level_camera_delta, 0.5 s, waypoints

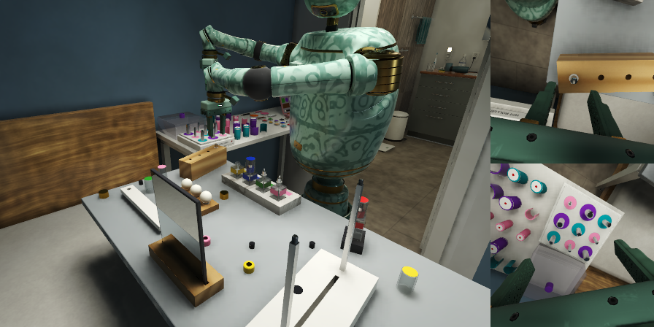R -153 219 1370, 1 100 0, -13 0 -99, 110. L -102 343 1065, -1 100 0, -74 -1 -67, 45. Base. Camera 1275, 1 41 91, 100 -2 0

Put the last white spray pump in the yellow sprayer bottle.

R500500500 L500503500500500500500 B500500500
